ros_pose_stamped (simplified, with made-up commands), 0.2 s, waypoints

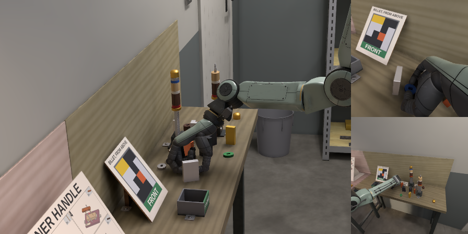R 528 -188 0, 8 38 -92, 97 -23 0, 9, tips 23 35 129, 24 75 131, 8 52 79, -13 49 71. Camera 732 1297 748, -11 -93 -36, -99 13 -5
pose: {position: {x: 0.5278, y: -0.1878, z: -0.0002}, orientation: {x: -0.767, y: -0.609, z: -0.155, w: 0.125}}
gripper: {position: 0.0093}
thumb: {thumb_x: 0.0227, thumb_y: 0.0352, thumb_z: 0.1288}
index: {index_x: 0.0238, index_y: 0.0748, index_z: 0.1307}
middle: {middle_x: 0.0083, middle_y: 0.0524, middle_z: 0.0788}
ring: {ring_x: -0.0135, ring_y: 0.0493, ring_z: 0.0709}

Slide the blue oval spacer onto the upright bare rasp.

pose: {position: {x: 0.5131, y: -0.2118, z: 0.0533}, orientation: {x: -0.766, y: -0.612, z: -0.152, w: 0.125}}
gripper: {position: 0.0000}
thumb: {thumb_x: 0.0227, thumb_y: 0.0402, thumb_z: 0.1268}
index: {index_x: 0.0248, index_y: 0.0678, index_z: 0.1277}
middle: {middle_x: 0.0083, middle_y: 0.0534, middle_z: 0.0758}
ring: {ring_x: -0.0135, ring_y: 0.0518, ring_z: 0.0679}
